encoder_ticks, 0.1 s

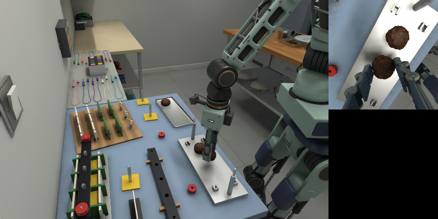R joints -41 33 -18 115 16 35 38, 424 197 69, 0 -1 -100, -42 -91 1, 45. Torso joints 439. Base. Camera 556 768 586, 3 -85 -53, -100 -4 1
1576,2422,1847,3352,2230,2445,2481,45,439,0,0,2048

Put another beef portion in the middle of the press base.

1588,2440,1860,3356,2241,2420,2469,42,439,0,0,2048
